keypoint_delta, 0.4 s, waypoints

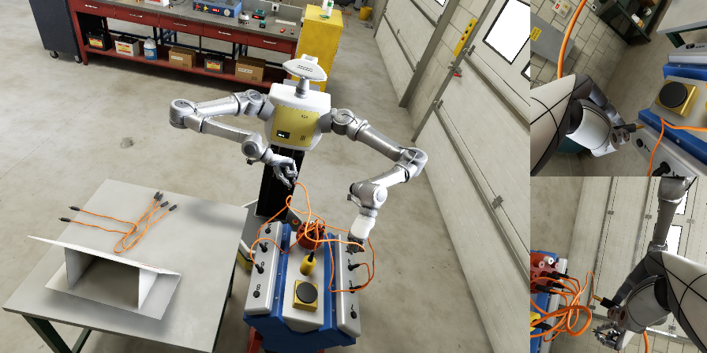R 238 869 940, 48 53 -70, 83 -4 55, 0, tips 17 40 133, 18 60 135, 7 48 68, -11 47 60. L 480 952 696, 18 97 -18, 56 5 83, 0, tips 17 -41 133, 18 -62 135, 7 -48 67, -11 -47 60. Base. Camera 1200, 10 66 74, 99 -14 0

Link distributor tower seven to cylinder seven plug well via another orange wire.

R567568520495454473504456476t508532484i506468482m500499500r500499500 L537553468494495471494491471t504469485i507534482m500500500r500500500 B500500500
